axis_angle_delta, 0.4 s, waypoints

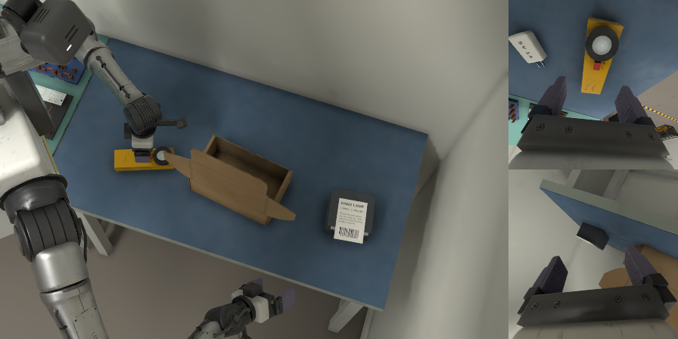R 440 -449 115, 85 16 -51, -48 66 -59, 94. L 299 61 106, -11 3 -99, -40 -92 1, 80. Base. Camera 185 -723 1780, 20 33 -92, 90 -43 4

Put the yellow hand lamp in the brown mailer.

right position: 0.0 0.0 0.0
left position: -1.6 0.0 -0.1; rotation: 0.71 0.45 0.53 1.9
base: 0.0 0.0 0.0
